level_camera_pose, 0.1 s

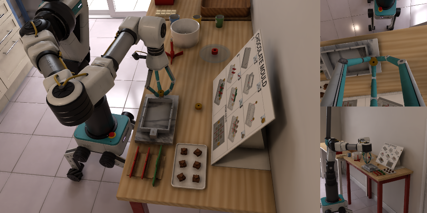R -63 790 803, 0 100 0, 73 0 68, 21, tips 0 -17 199, 14 9 199, -14 9 200. Base. Camera 847, -6 74 67, 100 8 0
R484698451500600500573500568021t500500500i500500500m500500500 B500500500

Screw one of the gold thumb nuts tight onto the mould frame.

R484697451500600500595500532006t500515495i479489492m519481491
